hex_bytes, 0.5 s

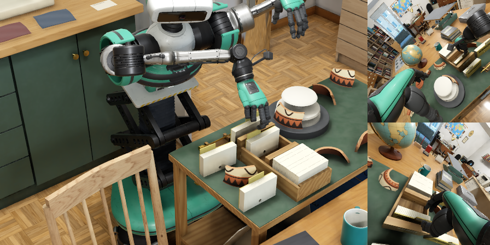R 210 1095 1569, 4 100 -2, 41 -3 -91, 30, tips 15 25 124, 23 69 125, 6 69 125, -10 40 66, -22 39 60. L 319 912 1848, 0 100 0, -46 0 89, 96, tips 15 12 123, 21 -106 124, 4 -106 125, -13 -107 122, -28 -104 102. Base. Camera 1235, -1 57 82, 100 2 0

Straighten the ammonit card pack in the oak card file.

8197EB80A8617AC578AFA800800800800800800800800800800800800800800800800800800800800800000800800800800800800800800800800800800800800800800800800
